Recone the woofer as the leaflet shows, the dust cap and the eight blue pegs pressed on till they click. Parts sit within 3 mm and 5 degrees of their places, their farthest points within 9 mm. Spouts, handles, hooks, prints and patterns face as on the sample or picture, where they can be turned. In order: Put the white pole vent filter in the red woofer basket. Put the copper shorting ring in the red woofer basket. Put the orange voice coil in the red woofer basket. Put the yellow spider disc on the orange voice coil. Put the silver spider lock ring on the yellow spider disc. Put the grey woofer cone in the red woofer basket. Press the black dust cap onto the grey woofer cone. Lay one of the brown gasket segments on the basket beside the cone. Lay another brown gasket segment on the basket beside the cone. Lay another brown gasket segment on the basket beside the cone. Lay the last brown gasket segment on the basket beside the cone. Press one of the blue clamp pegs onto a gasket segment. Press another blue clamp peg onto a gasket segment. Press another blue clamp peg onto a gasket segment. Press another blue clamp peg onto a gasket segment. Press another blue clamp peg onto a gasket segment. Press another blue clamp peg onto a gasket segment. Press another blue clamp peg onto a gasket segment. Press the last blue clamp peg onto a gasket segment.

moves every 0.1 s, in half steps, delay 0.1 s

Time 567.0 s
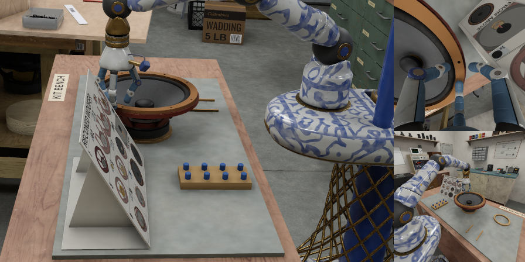C526 R459658624500600500410500456040t500472646i524514647m476514646e539582638

R551468477t500504500m504498500
R578480463t500503499i496498499m503498499
R595490456t500506498i492495497m508496497
R598498455t500502499i498498499m502499499
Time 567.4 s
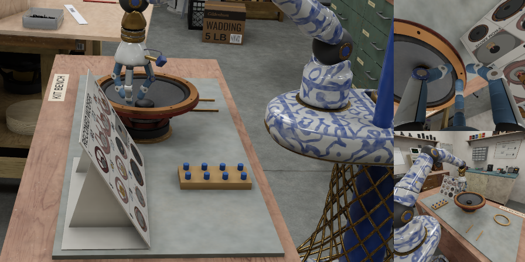C526 R472653618499600499410499456031t500476646i519511647m479512646e547573636

R598506455t500504499i495497498m505497498
R598510455t500498501i504502501m498501501
R596516456
R595520456502502499500
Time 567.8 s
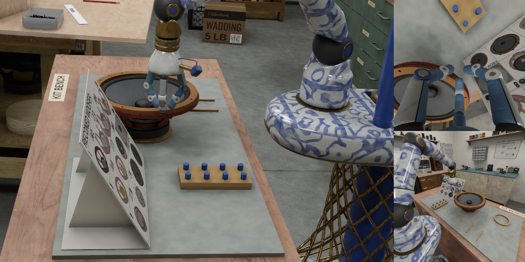C526 R496656608499600499410499456026t500478646i517510646m482510646e566560634

R595526456m498501501
R593530457e548484486
R591536458
R589540459
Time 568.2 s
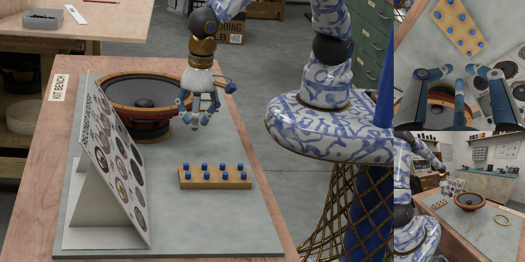C526 R513661599499600500410499457029t500477646i519511646m481511646e574556632

R587544460500500500500
R587546460
R582548462
R575548467
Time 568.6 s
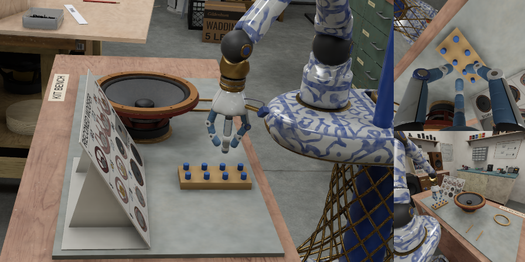C526 R532671590499600500410499457029t500477646i519511646m480511646e581555628

R555544475
R533534486
R515518494
hold
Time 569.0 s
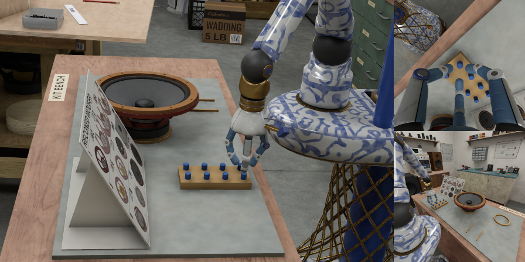C526 R543680586499600500410499457029t500477646i519511646m480511646e584558623

hold
R498500501
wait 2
R500504500500508500500
R500510500500514500500
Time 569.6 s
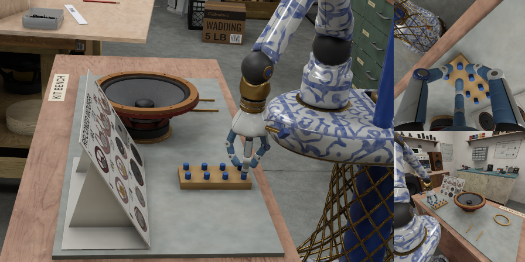C526 R543680586499600500410499456029t500477646i519511646m480511646e584558623

R499514498500514500500
R499518498498514501500
R500522500
R500522500
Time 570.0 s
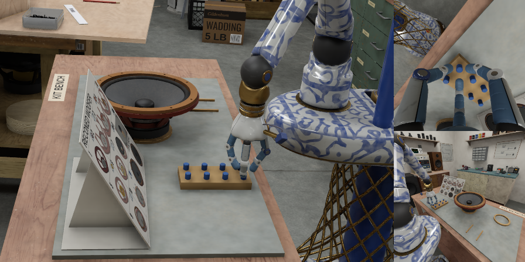C526 R543683585499600500406499466029t500477646i519511646m480511646e584559621

R500514500
hold
hold
hold
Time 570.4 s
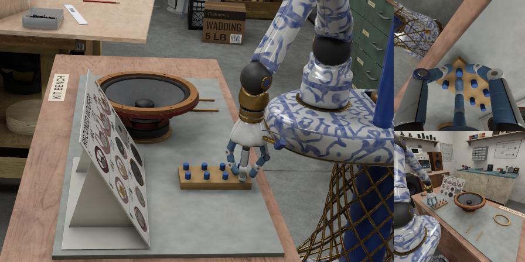C526 R543686585499600499406498467029t500477646i519511646m480511646e583561619

Rt500505500i497498500m504498500
hold
Ri497498500m504498500
Rt500505500i496498500m504497500
Rt500504500m504497500
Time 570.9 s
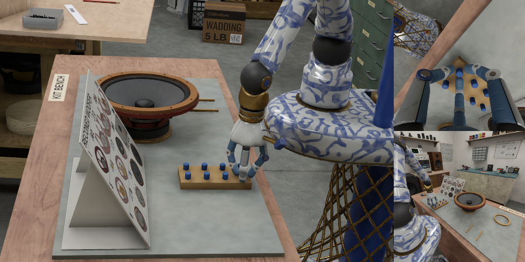C526 R543686585499600499406498467022t500482646i517510646m484510646e583561619

Rt500504500i496498500m504497500
Rt500505500i496498500m504498500
Ri496498500m504498500
Rt500503499i496498498m505498498
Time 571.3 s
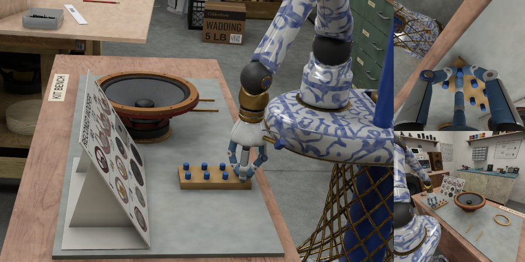C526 R543686585499600499406498467013t500486647i513508646m488507647e583561619

Rt500510494i486492492m514492491
Rt500518489i478487484m523487483
Rt500520488i475486482m525486481
R500492500
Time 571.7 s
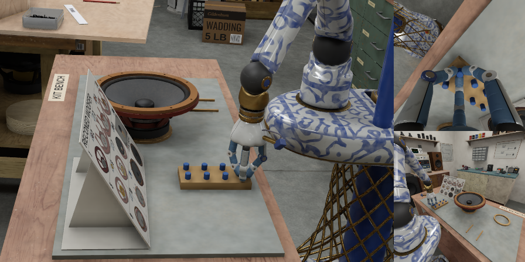C526 R543686585499600499406499467009t500488646i512507646m490506646e583561619

R500476500
R495462504t500518489
R489454509
R474448521
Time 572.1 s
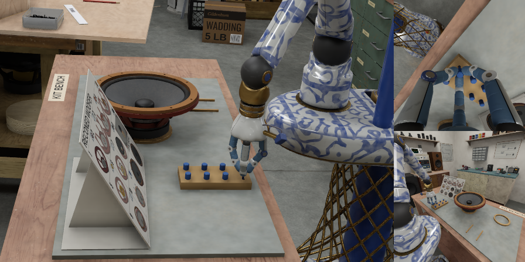C526 R542682586499600499406498467008t500489646i512507646m490506646e584559622

R453442539
R435438553e494482537
R429440558
R428444560
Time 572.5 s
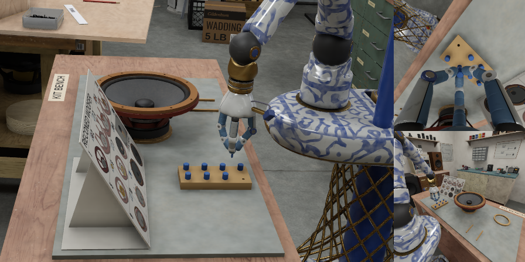C526 R533670593499600499406498467008t500489646i512507646m490506646e584554630

R426446561503498501500
R424446562
R424446562500498500500
R424448562500498500500
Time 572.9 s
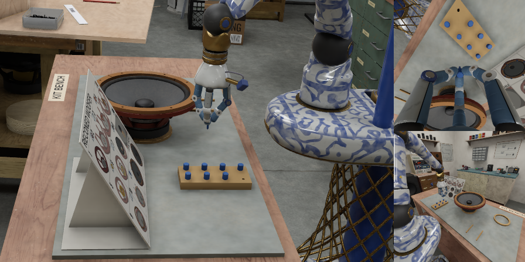C526 R517657607498600500406498466008t500489646i512507646m490506646e580552637

R422454563
R420460563501498502500
R417468567
R416476569
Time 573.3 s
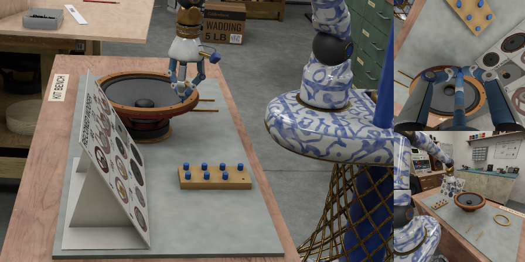C526 R500647620498600499406498465008t500489646i512507646m490506646e573553641

R414484570501498502500
R414492570
R414500570501498502500
R414508570
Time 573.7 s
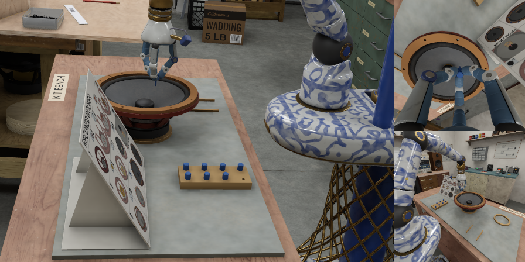C526 R482643635498600499407498464008t500489646i512507646m490506646e561559643

R414512570501498502500
R414516570
R414518570
R417520567
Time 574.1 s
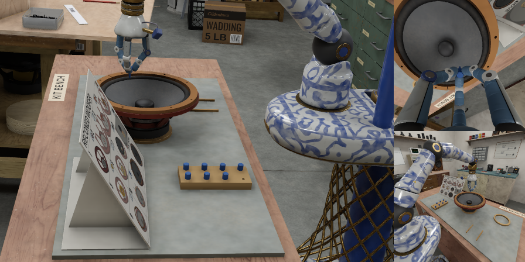C526 R463645651498600500407498462008t500489646i512507646m490506646e544570648

R419522566
R432526556
R453528537499498503500
R474520520
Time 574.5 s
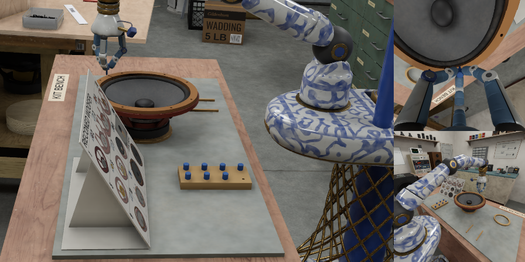C526 R446650665498600500407499462008t500489646i512507646m490506646e529590659

Ri476485482
hold
hold
hold
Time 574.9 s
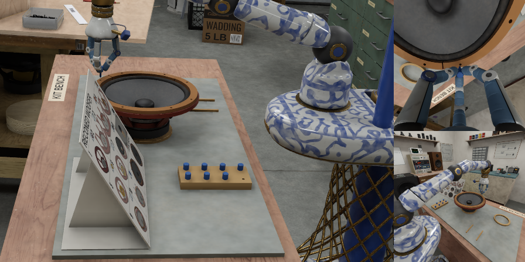C526 R443653667497600500408498461008t500489646i512507646m490506646e525597663

hold
R500500500
R500504500499500498500
R499508498497500499500
R499512498497500499500
